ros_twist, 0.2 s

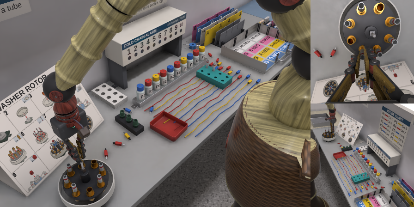R 632 263 131, -1 -1 -100, 35 93 -1, 9. Base. Camera 175 729 871, 29 -70 -65, -93 -38 0

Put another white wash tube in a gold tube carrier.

twist: {linear: {x: -0.004, y: 0.001, z: -0.036}, angular: {x: -0.01, y: -0.01, z: 0.00}}
gripper: {position: 0.024}
cmd_vel: {linear: {x: 0.000, y: 0.000}, angular: {z: 0.00}}
